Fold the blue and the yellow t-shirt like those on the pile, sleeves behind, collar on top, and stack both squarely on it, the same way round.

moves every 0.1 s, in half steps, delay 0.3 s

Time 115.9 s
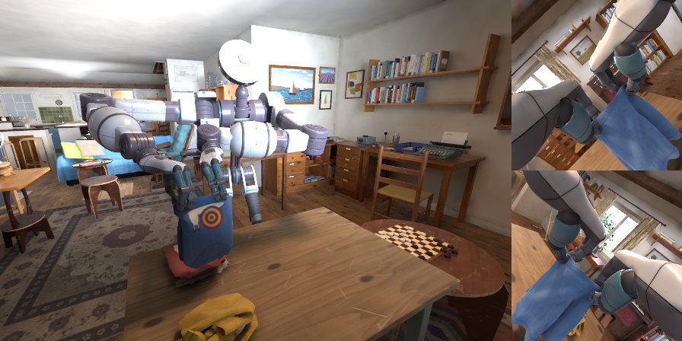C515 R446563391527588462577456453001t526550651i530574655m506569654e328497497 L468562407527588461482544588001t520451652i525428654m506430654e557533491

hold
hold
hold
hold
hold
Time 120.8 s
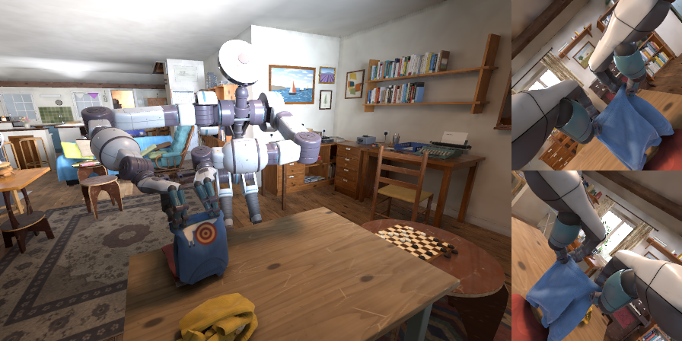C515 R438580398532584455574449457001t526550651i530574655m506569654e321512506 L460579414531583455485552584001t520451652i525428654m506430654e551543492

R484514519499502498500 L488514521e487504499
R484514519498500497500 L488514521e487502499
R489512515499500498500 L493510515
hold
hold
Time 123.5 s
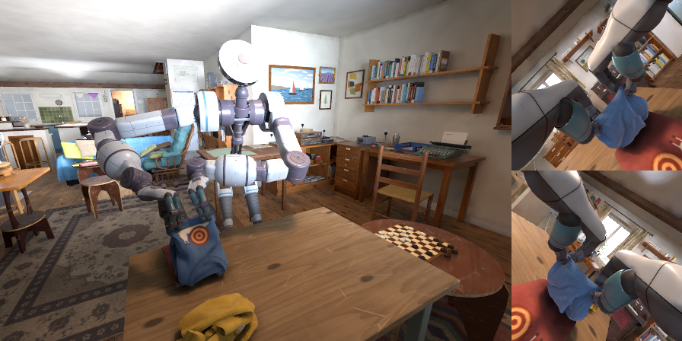C515 R428592413534580451572444459001t526551651i530574655m506569654e314525524 L450591428535580451487556582001t520451652i525428654m506430654e541567501

R487520519e495532534 L488520521497500500500e486538525
R487522519499500498500t500529487e495528531 L488522521497500500500e484538526
R487522517499500498500e497522527 L489522518496500498500e482540530
R487524517498502497500e497522527 L489524518e486536528
R487522517m501490495e497522527 L489522518498500497500e486536528
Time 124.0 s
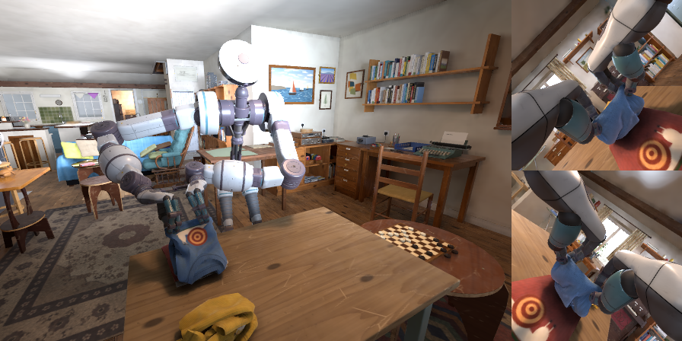C515 R424597418535579449572442461001t526551651i530574655m506569654e312531533 L446596434536578449488558581001t520451652i525428654m506430654e536579509

R487522519499500498500i499473489 L490524520e485540533
R487522519497500500500t500529486 L490524520497500500500e485536531
R489520518496500498500 L489520518496500498500e485532531
R489524518m500489495 L488524521e481538536
R487522517499500498500 L487522519496500498500e485530531
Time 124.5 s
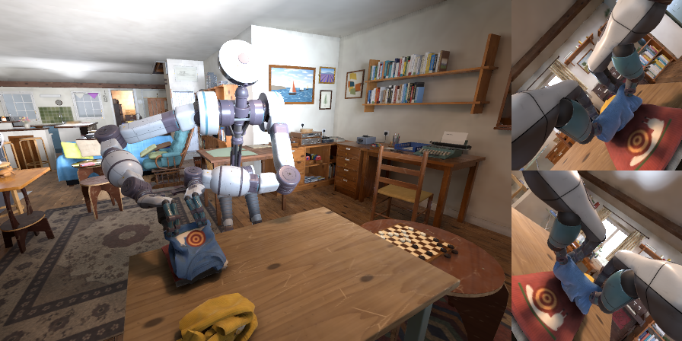C515 R421603423536577448571441462001t526551652i531574655m507569654e311536540 L443602439537577448488559580001t520451652i525428654m506430654e532589516

R487522517498500497500 L489522518e488524524
R489520515 L489518515496500498500e488522524
R489518515497500500500 L489520515e487524527
R489518515497500500500 L491518514499500498500e487524527
R489522515496500498500 L492520516498500497500e488524528
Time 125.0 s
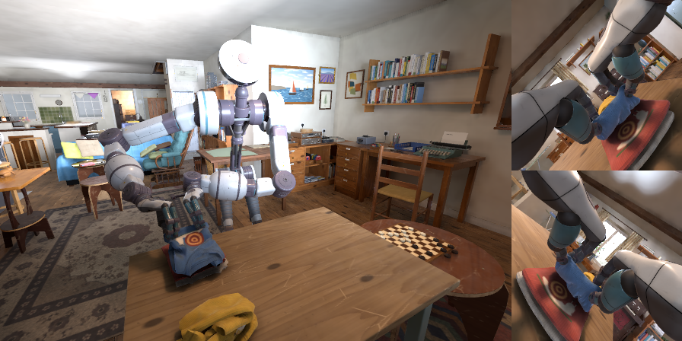C515 R417608428538575446569438463001t527550652i532574655m506569654e311542546 L440608444538575446489562578001t520451652i525428654m506430654e528596524

R491518514 L492518516496500498500e487522527
R494512509 L494512509e493512517
hold
hold
hold
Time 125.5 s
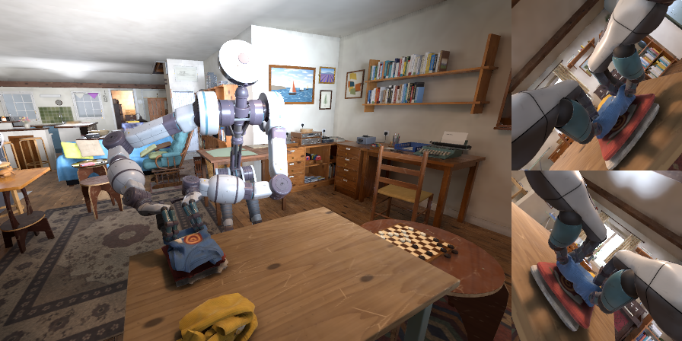C515 R415613432539573444569437464001t527551652i532574655m506569654e311545552 L437613448539573444490564577001t520451652i525428654m506430654e524602530

hold
R496504505499500498500 L497504507
R493508507 L495510511499500498500
R493512510498500497500 L497512512496500498500e495512514
R493512510 L497512512496500498500e494516522
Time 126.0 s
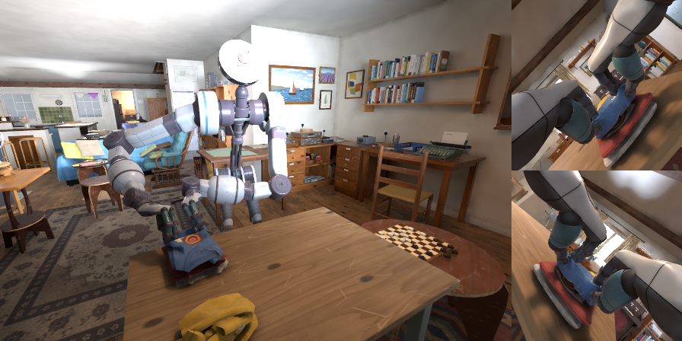C515 R415613432539573444569436464001t527551652i532574655m506569654e311546552 L437613448539573444491564577001t520451652i525428654m506430654e524602531

R493514510497500500500 L497514512e492520526
R493510507497500500500t499530486 L497510512496500498500e490516524
R494510505 L499508508e495512516
hold
hold
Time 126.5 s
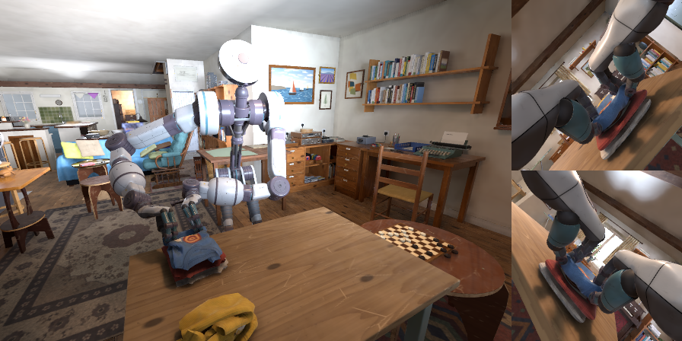C515 R413616434540571443567435466001t527551652i532574655m506569654e311548555 L436615450540571443491565575001t520451652i525428654m506430654e523605535

hold
hold
L501502502503500500500
R497500500t498522491i497478492m500493496 L501500502t504478491i504520492m500509496
Rt496505498i498490496m500499499 Lt502494498i504508497m500502498
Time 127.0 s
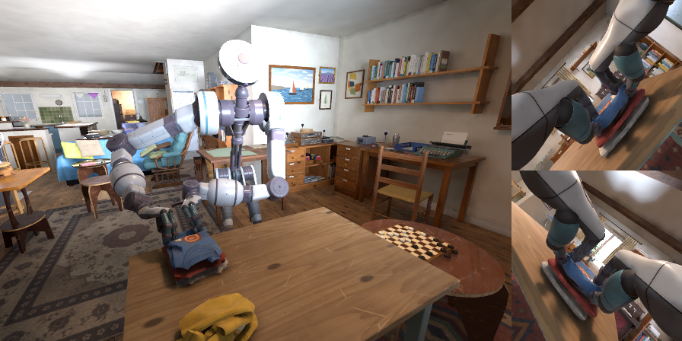C515 R413617435540571442567434466001t527551652i532574656m506569654e312549556 L436616451541570442492566574001t520451652i525428654m506430654e522606537

R498500501501500502500t495495501i498497498m500503500 L500500500t501504501i503501500m500498500
Rt495490502i499501499m500507501 L498500501t500509501i502496500m500494500
R497500500501500502500t495492501i499498499m500504500 L500498503501500502500t499507502i502499500m500497501
R497500500t496490501i500501499m500506500 Lt499509501i502496499m500495500
R498500501501500502500i500500499m500501500 L500500500m500499500
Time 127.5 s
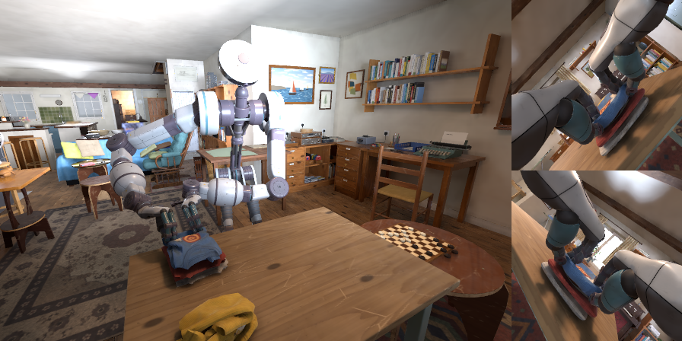C515 R413616435540571442567434466006t524547652i530575655m506573654e311548556 L436616452541571442492566575007t522455652i529427655m506427654e522606537

Rt498489501i500505500m500503500 L500500500503500500500t500510501i500494500m500496500
R498502501501500502500i500503501m500501500 Lt500508500i499498500m500499500
R498500501t500488501i500505501m500504500 L498500501t500510500i499497500m500496500
R498500501503500500500i500502500m500502500 Lt500505500i499499500m500498500
Rt501487500i500504500m500505500 L497496500501500502500i500496500m500495500
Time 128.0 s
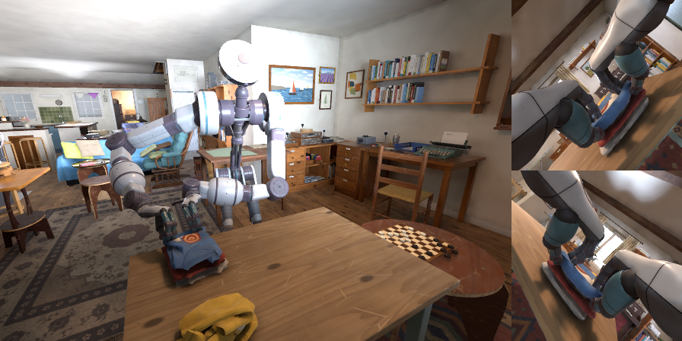C515 R412616436539572443568435465019t520538653i530578654m506578654e311547556 L436616452540572444491564576022t521464653i530421654m506422655e522606537

R498500501501500502500t502490501i500501500m500502500 L498496501t500498500
R494494505505500504500t502487501i500504500m500505500 L497490507505500504500t501501500i500494500m500494500
R488486511509500506500m500503500 L494482512509500506500t501500500i500498500m500498500
R487478512510500507500t501495500i500506500m500506500 L492476516510500507500t500504500i500496500m500495500
R489478513510500507500t500504500i500503500m500503500 L493478517510500507500t500501500i500499500m500499500
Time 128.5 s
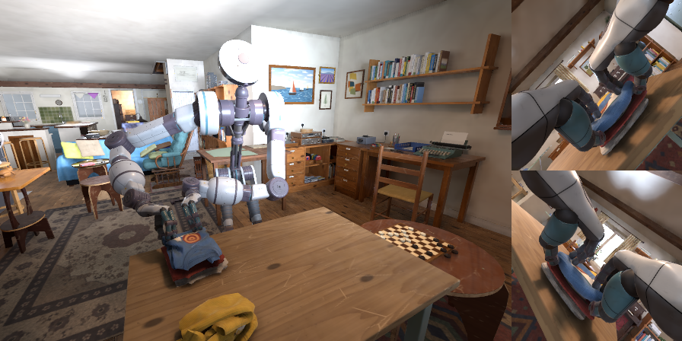C515 R411615436538574445569437464033t521528653i530582655m506582654e310544555 L435615453539574445490563577031t521468653i530417654m506417654e522607538

R491478511510500507500t500504500i500505500m500504500 L493480515510500507500t500504500i500496500m500496500
R490480510510500507500 L493480515510500507500t500501500i500499500m500499500e489498498
R491480504510500507500t500500499i500503500m500503500 L499480508509498506500t500504500i500497500m500497500
R496480498509500506500t500499500 L504480505508498504500
R498480494508500504500 L507480503508500504500t500502500
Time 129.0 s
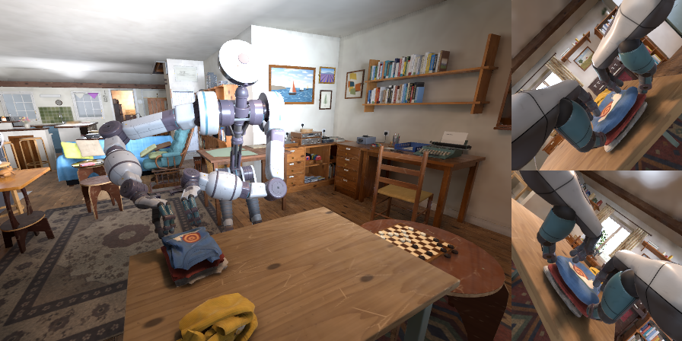C515 R408610440533581452573446458042t521526653i530589655m506589654e306528553 L433610457533581452486554583039t521472653i530412654m505412655e519607539

R496480495507500507500 L508480501508500504500e506492488
R499482496507500507500 L507480503506500505500e509488481
R502488496e500482490 L503488500505500504500e505490486
Re501506502
hold
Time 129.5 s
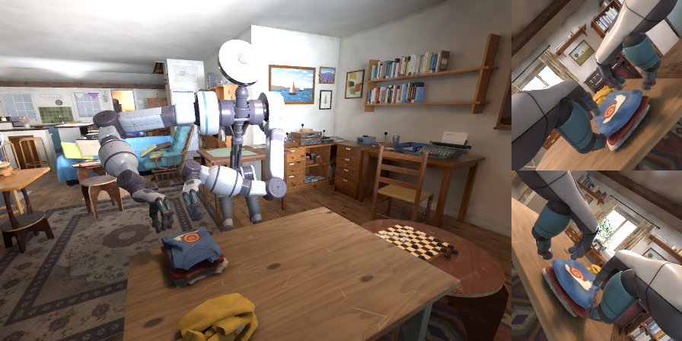C515 R406605439529586458575452455044t521525653i530590655m506590654e306518548 L434605458530586458484548586043t521474653i530410654m505410655e519607537

Re500510507
hold
R500500500e500514510
Re500516510
hold
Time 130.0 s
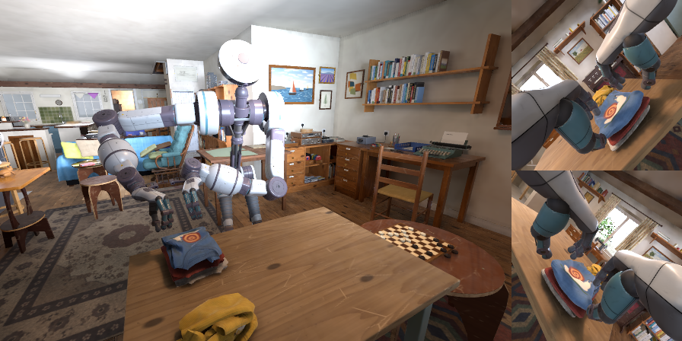C515 R407604439528587459576453454044t521525653i530590655m506590654e306517548 L434604459529587459483546587043t521474653i530410654m505410655e519605536

Re501508504
Re502514506
hold
Re502514506
Re499516513
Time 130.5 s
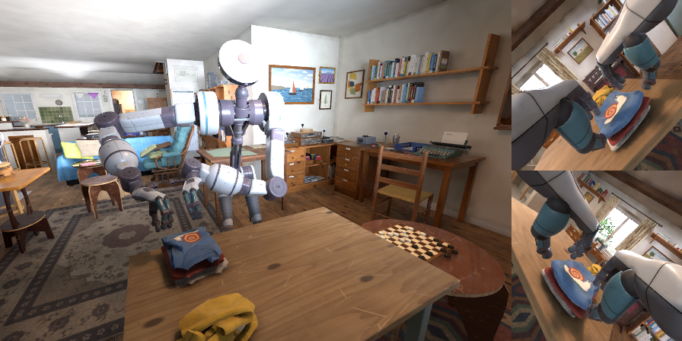C515 R407604439528587459576453454044t521525653i530590655m506590654e305519549 L434604458529587459483546587043t521474653i530410654m505410655e519606536

R500500500e499516513
Re499516513
Re503522510
Re502524513
Re503528515
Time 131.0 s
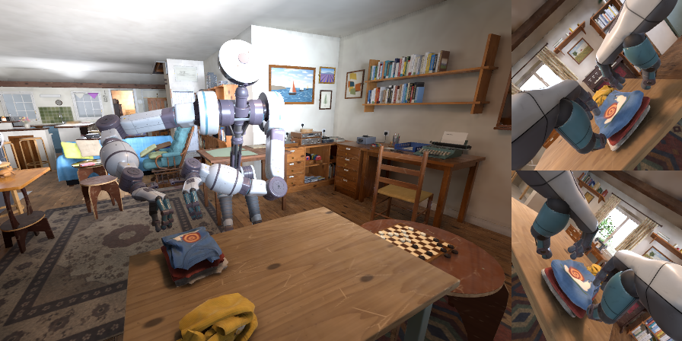C515 R407604439528587459576453454044t521525653i530590655m506590654e306523551 L434604459529587459483546587043t521474653i530410654m505410655e519605536

Re503528518
Re504532519
Re506540523
R496490498504500502500i500501500e503518510 L504492502504500502500t500501500i500499500m500499500e504496492
R494470492512498506500e496466481 L510470503510500507500e508484474
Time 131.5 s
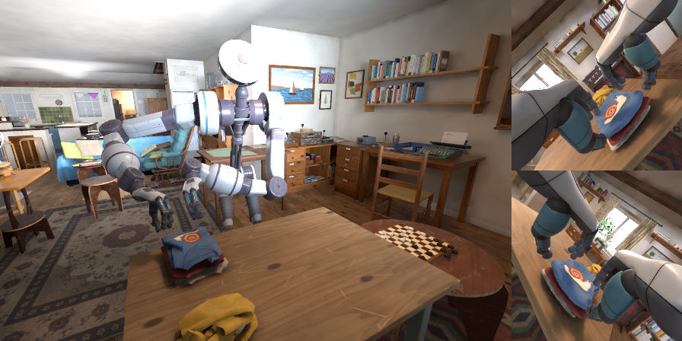C515 R407604439528586458575453454044t521525653i530590655m506590654e306531556 L434604458529587459483546587043t521474653i530410654m505410655e519605536

R495454489518498511500t500499500i500502500m500501500e492438461 L517454503517500513500t500502500i500498500m500498500e513472461
R496450488521500515500i500501500e495442462 L518448501519500513500e514466458
R496460488517502513500e499462471 L515460504517500510500e510472466
R495478494e499482486 L505478504e503486480
Re500498497
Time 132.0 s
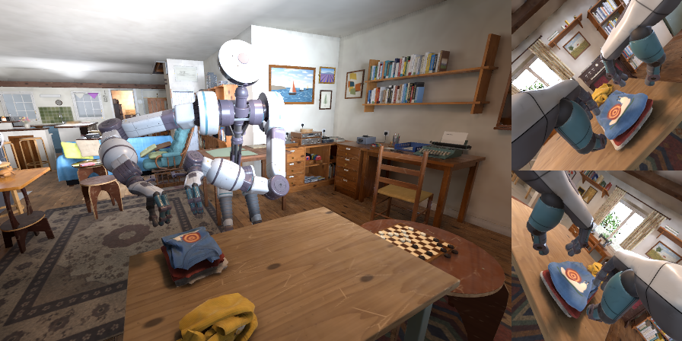C515 R405596438522592469579464450046t521525653i530592655m506591655e306525552 L437596460522592468480536591046t521475653i530409654m505409655e522600529

R498500501 L497498500
hold
hold
hold
R502500499 L503500500
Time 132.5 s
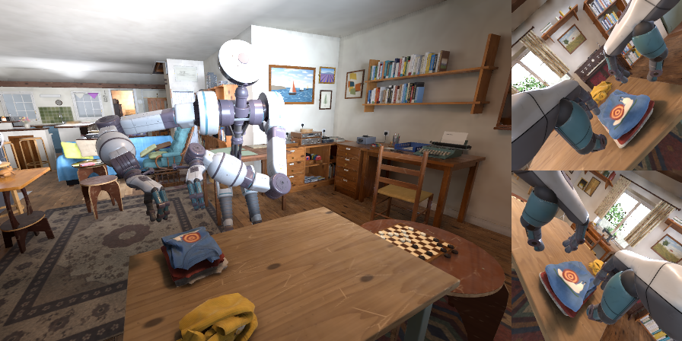C515 R404594437520594472579468448046t521525653i530592655m505591655e306523551 L437593460520594472480532592047t521476653i530408654m505408655e523598527

L503500500
L502500499
hold
hold
R516488471503504500500t500499500i500501500m500501500 L520492480502502503500t500501500i500499500m500499500e534478475
R531478440507508500500 L541486458505504506500t500502500i500498500m500498500e566456452
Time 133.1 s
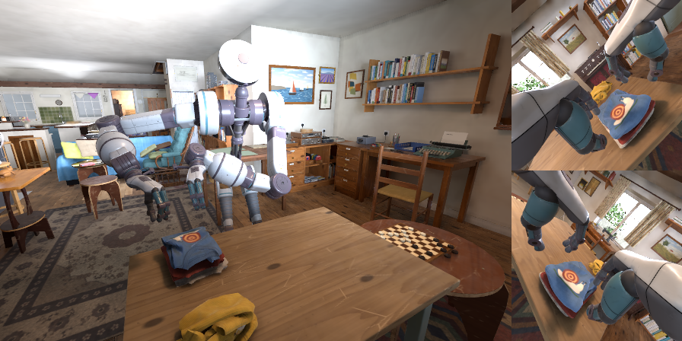C515 R405594437520594472579468448046t521525653i530592655m505591655e306523550 L438593460520594472479532592047t521476653i530408654m505408655e523599527

R542472425509510499500t500495500i500504500m500505500 L553482444506506508500t500503500i500497500m500497500e582442446
R538476430507510500500t500499500i500501500m500501500 L551484448507506510500t500501500i500499500m500499500e572456463
R524480455503508500500t500496500i500504500m500504500 L534486468t500503500i500497500m500497500e544476483
R507490483t500496500i500504500m500504500 L513492491
R499494496499502498500 L502494499
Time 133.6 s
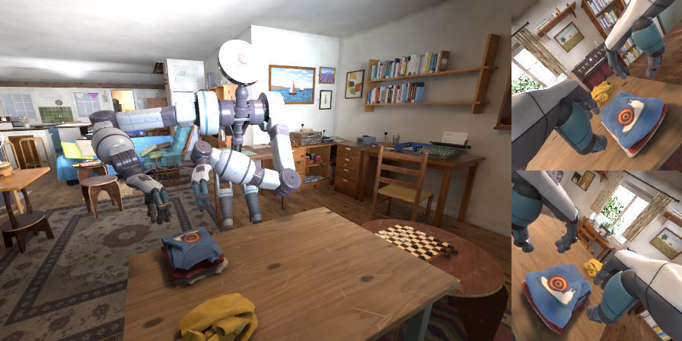C515 R412589423519595476576470442052t521522653i530594655m505595655e309514532 L447590450514596474481528594052t521478653i530406654m505406655e538589517

R501496494 L502496496500502500500
R504498492 L507500493501502502500
R507498490503502500500 L509498491
R507498493 L508498494
R503496493 L506498495
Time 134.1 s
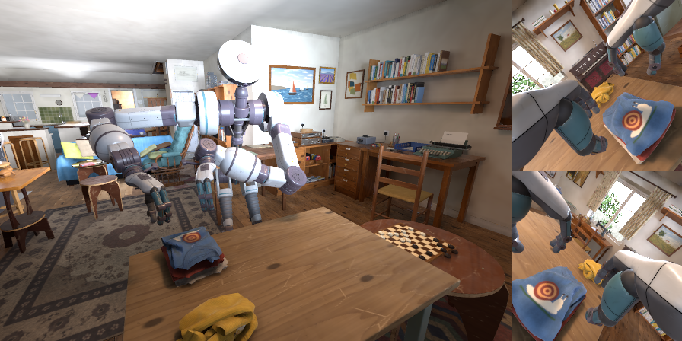C515 R414587420519595476574470440060t521518653i530598655m505599655e310512528 L449589448513596475482527595056t521480653i530404654m505404655e541588517

R501498494 L504498495501500502500
R503496493 L504498495
R504498492500502500500 L505498494
R505498489 L506498495
R503496490 L505498494501502502500
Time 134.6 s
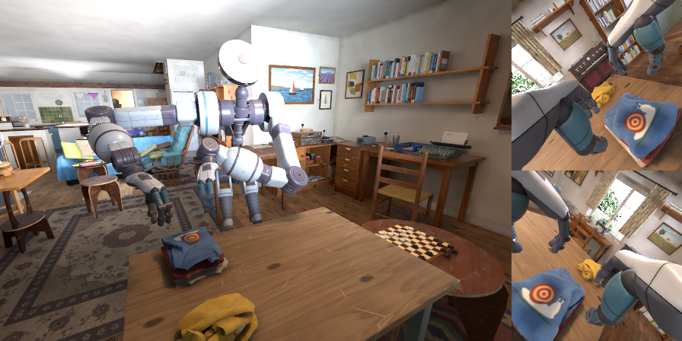C515 R415586418518595477574471439060t521518653i530598655m505599655e312510526 L451588447512596476482526595056t521480653i530404654m505404655e542588517

R501494492502500499500 L505498494
R501496492 L505498494
R504498492 L506496495
R505498494 L506498495
R505498494502502499500t500498500i500501500m500501500e503502493 L510496490501502502500t501502500i500498500m500499500
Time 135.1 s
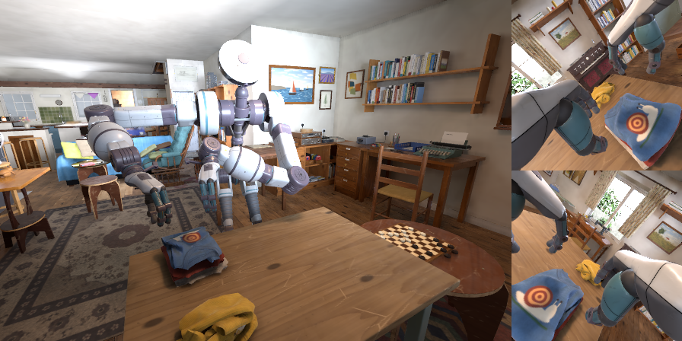C515 R416585416519596477573471438060t521518653i530598655m505599655e312509523 L452588445511597476483525595056t521480653i530404654m505404655e543587517

R504498495i500502500m500502500e502506496 L524490475504504505500e524492500
R500500497500500500500 L536486464503504508500i500499500e534486500
L529488472e526488501
Le507500503
L499500498
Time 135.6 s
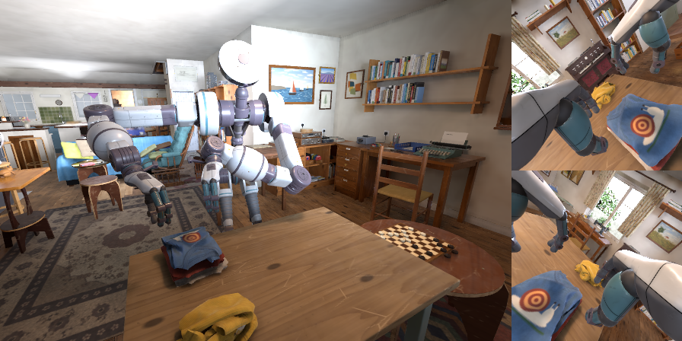C515 R417584414519596478572471437062t521517653i530599655m505600655e313509522 L456586441508597477484524596058t521481653i530402654m505403655e546587517

hold
hold
hold
L505500496502502499500
L523504471504510499500
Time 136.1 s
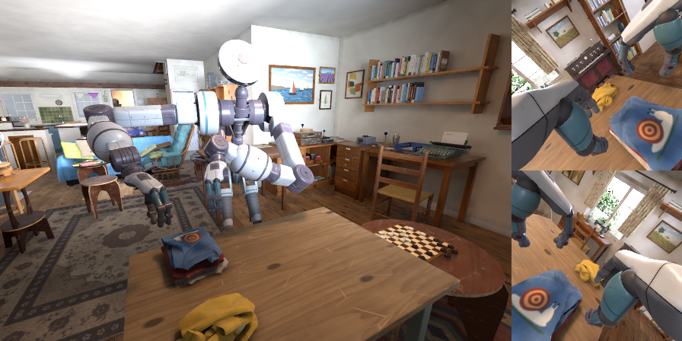C515 R416585414519596478573471438063t521516653i530600655m505600655e313509522 L458585439507597478484523596059t522482653i530402654m505403655e549586517

L543506444507520500500
L557508429507524500500e559474499
L558506426508524501500m500499500e559470497
L558508426508524501500e552470497
L556508427508524501500e546472496
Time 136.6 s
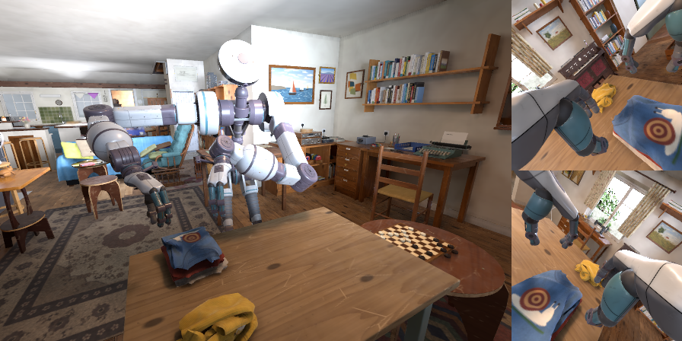C515 R416585414519596478573471438063t521516653i530600655m505600655e313509522 L466586430505598481496519598059t522482653i530402654m505403655e556582517

L556506427506524501500e543470494
L558508426506524501500t500501500i500499500
L558508426508524501500
L558506426508524501500
L558506426506524501500
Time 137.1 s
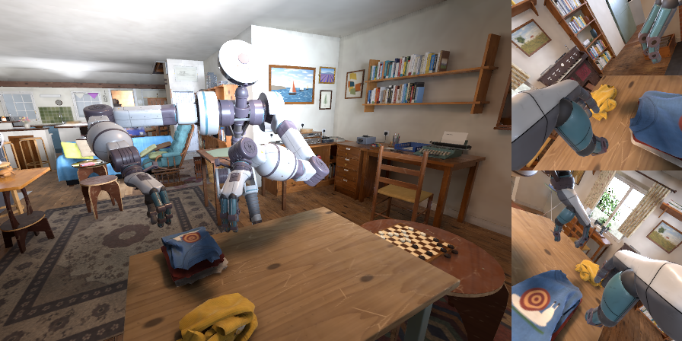C515 R416585414519596478573471437063t521516653i530600655m505600655e313509522 L479588413503599487515512598059t522482653i530402654m505402655e566576515

L556508427506524501500m500499500
L556508427508524501500
L556506427508524501500
L555506426506524501500e485450466
L552506432506522501500
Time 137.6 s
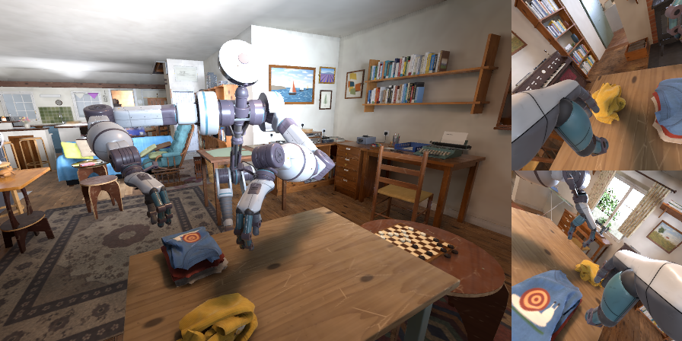C515 R417585414519596478573471438063t521516653i530600655m505600655e313509522 L496591392501600496539503592061t522483653i530402654m505401655e570564509

L533502457503514500500
hold
hold
hold
hold
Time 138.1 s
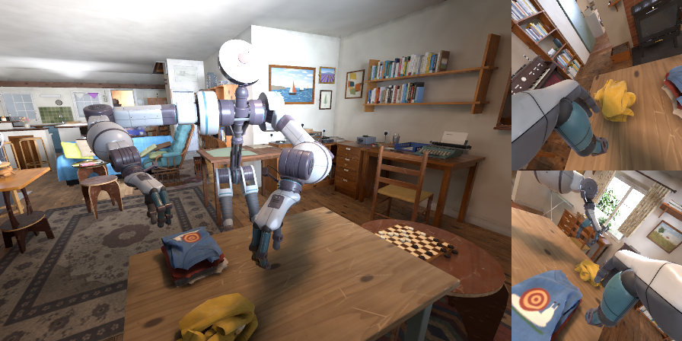C515 R417585414519596478573471437063t521516653i530600655m505600655e313509522 L506592379500600501553499585061t522483653i530402654m505401655e566555502

hold
hold
hold
R500498500
R499496498
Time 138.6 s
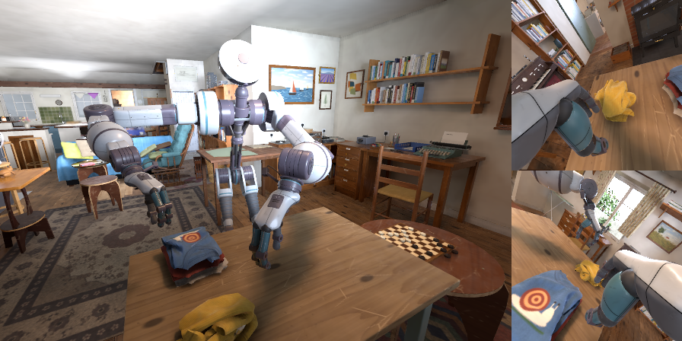C515 R417585414519596478573471438063t521516653i530600655m505600655e313509522 L506592379500600500552500585061t522483653i530402654m505401655e566555502

R497496500499500498500
R496496498
R495494496496500498500
R495492496
R493492497498500497500
R494492495498500497500
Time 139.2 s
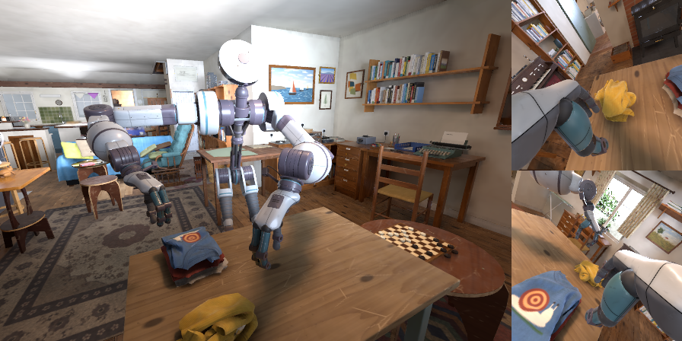C515 R416584414520595477572470438063t521516653i530600655m505600655e313509523 L506592379500600500552500585061t522483653i530402654m505401655e566555502

R491492494495500496500
R491490494495500496500
R491488494495500496500
R491488494494500495500
R490488493494500495500
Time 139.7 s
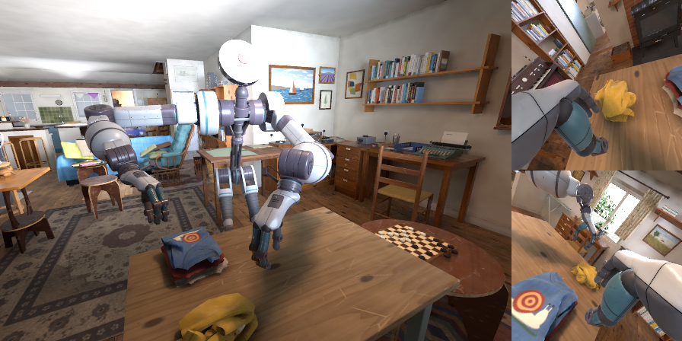C515 R414581412522594473571466439063t521516653i530600655m505600655e312509525 L506592379500600500552500585061t522483653i530402654m505401655e566555502

R489486491492502496500
R489484491492502496500e496510515
R487484489493502493500e496514515
R486484488493502493500e496514515 Le500498500
R486482488491502494500
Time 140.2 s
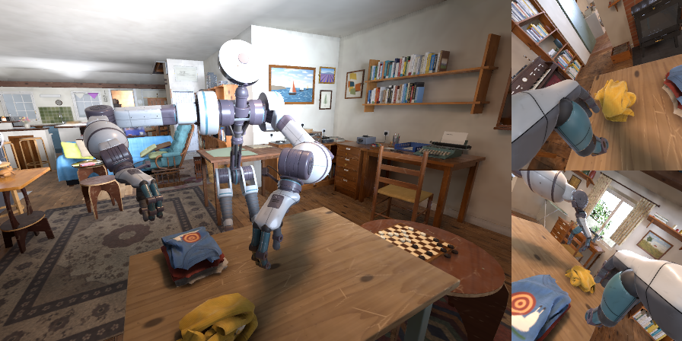C515 R412578410526591467569459441063t521516653i530600655m505600655e311510528 L506592379500600500552500585061t522483653i530402654m505401655e566555502

R485484486488504494500
R482492486490506493500
R482486486490506493500e497518517
R484484485490504493500e498520514 L502498499
R483484483488506494500e498522514
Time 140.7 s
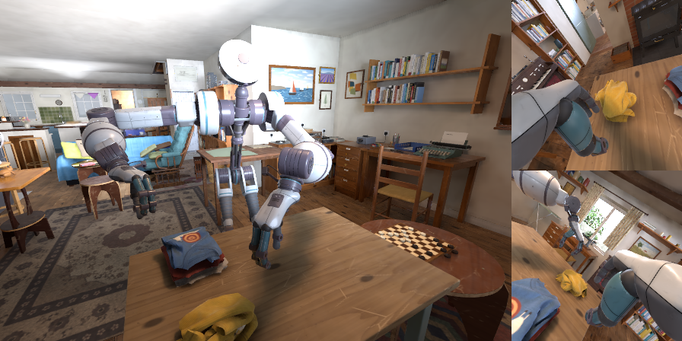C515 R408573407530586459565450443063t521516653i530600655m505600655e309513532 L506592379500600500552500585061t522483653i530402654m505401655e566555502

R483484483488508494500e498520514
R483486483490508493500e498522514
R483486483490508493500e500522510
R481490481488508494500e500524510
R483490480488510494500e500524510
